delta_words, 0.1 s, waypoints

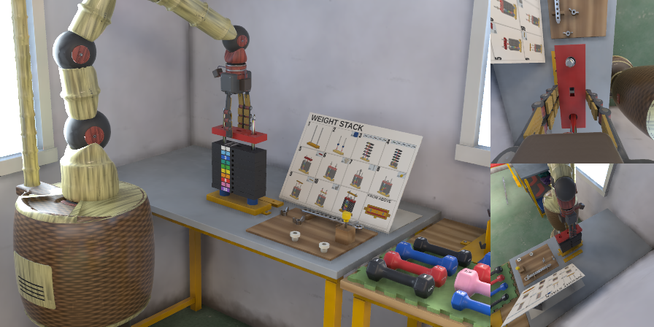R -22 593 2209, 1 100 1, -66 1 -75, 55. Base. Camera 1562, 0 30 95, 100 -1 0

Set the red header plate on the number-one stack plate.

R down 22 tipaway 0 close 10 B500500500
